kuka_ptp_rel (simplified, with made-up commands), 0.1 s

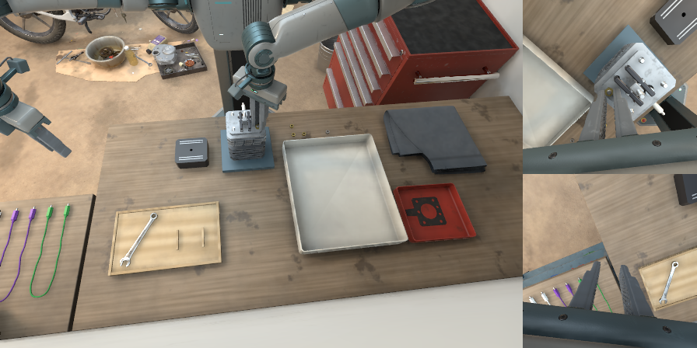R joints 126 67 -115 94 -76 97 -124, 559 -511 226, 0 0 -100, 52 85 0, 33. L joints 120 18 -110 111 -66 72 47, 502 20 186, 1 0 -100, -61 -79 -1, 12. Torso joints 671. Base. Camera 973 -44 813, -43 7 -90, 12 99 2

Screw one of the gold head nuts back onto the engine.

L: PTP_REL {A1 -1.42, A2 0.41, A3 1.69, A4 -0.24, A5 -0.98, A6 1.53, A7 -11.48}
L: GRIP(0.1)
